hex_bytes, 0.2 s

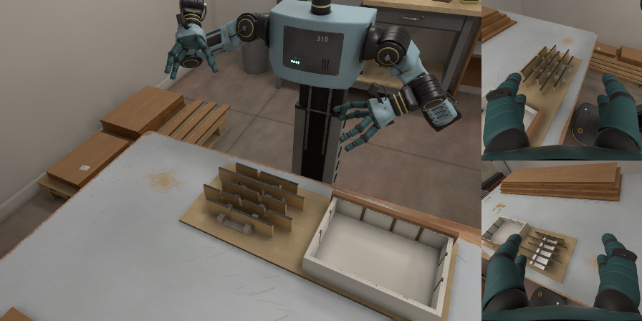R -168 473 942, 0 56 -83, -98 17 11, 112, tips 19 -66 131, 19 66 131, -19 66 131, -19 -66 131. L 254 595 792, -86 51 8, 8 -3 100, 112, tips 19 66 131, 19 -66 131, -19 -66 131, -19 66 131. Base. Camera 871, -3 66 75, 100 5 0

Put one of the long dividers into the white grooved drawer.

7FE8047FD8008008000008008008008008008008008008008008008008038038038008008000008008008008008008008008008008008008008DA5897CB
